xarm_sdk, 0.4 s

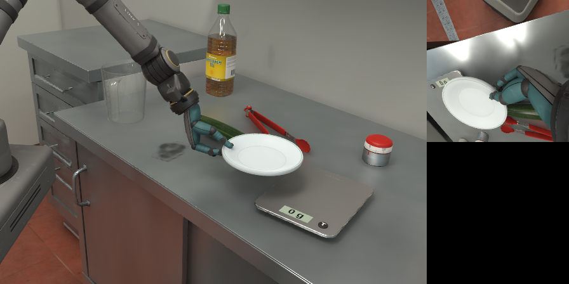R 258 -433 76, -25 -93 -26, 7 25 -97, 0, tips 12 33 104, 18 44 105, 3 44 105. Camera -614 -414 514, 90 1 -44, 3 -100 5
arm.set_servo_cartesian([257.5, -433.5, 76.3, -104.9, -0.1, 164.7])
arm.set_gripper_position(0)
arm.move_thumb(12.4, 33.3, 104.2)
arm.move_index(17.9, 44.1, 104.7)
arm.move_middle(2.5, 43.8, 104.7)

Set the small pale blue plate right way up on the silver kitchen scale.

arm.set_servo_cartesian([222.7, -531.2, 73.9, -106.1, -0.2, 164.1])
arm.move_thumb(18.6, 70.9, 79.7)
arm.move_index(15.5, 21.2, 90.7)
arm.move_middle(4.6, 31.0, 96.9)
